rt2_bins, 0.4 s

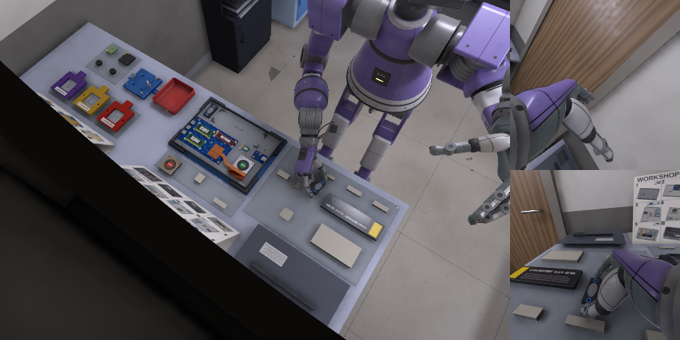R 365 1 17, 14 62 -77, 99 -9 11, 41, tips 17 8 124, 15 85 125, 6 43 74, -10 40 66. L 486 247 576, 79 -56 -24, -56 -82 5, 96, tips 15 12 123, 21 -106 124, 4 -106 125, -13 -107 122. Base. Camera 848 133 1089, -35 -28 -90, -58 81 -3

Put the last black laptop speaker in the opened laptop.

0 128 128 127 128 128 128 192 128 132 128 128 124 128 128 128 128 128 128 128 128 128 128 128 128 128 0 128 128 128 128 128 128 128 128 128 128 128 128 128 128 128
